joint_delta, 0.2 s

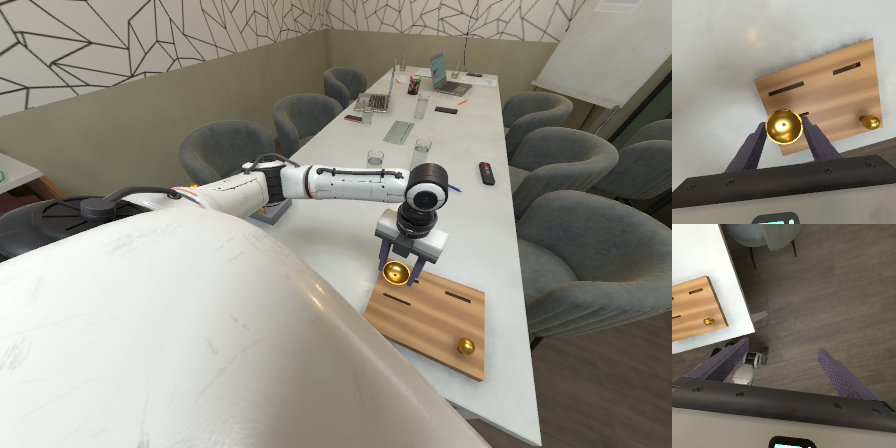R joints 113 58 -94 92 -77 105 -145, 465 -345 342, 0 0 -100, 0 -100 0, 128. L joints 57 40 -64 109 68 -100 74, 427 177 115, 1 0 -100, 24 -97 1, 63. Torso joints 378. Base. Head 48 47. Camera 123 60 597, 46 51 -73, 75 -67 0

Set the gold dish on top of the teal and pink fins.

R500500500501500500500500 L495586524530534506452490 B500500500
